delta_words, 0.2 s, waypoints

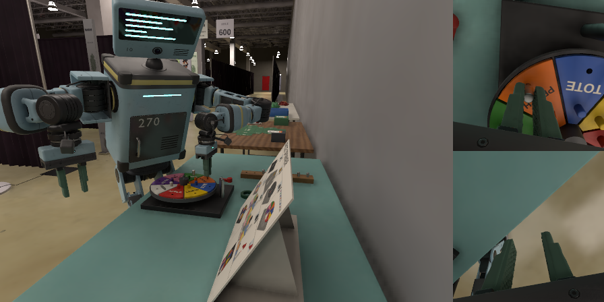R -395 265 584, 0 100 0, -68 0 -73, 32. L -77 348 928, 0 100 0, -32 0 -95, 12. Base. Camera 433, 0 27 96, 100 0 0

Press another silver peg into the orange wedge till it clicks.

R right 0 L down 11 away 1 tipaway 0 close 11 B500500500
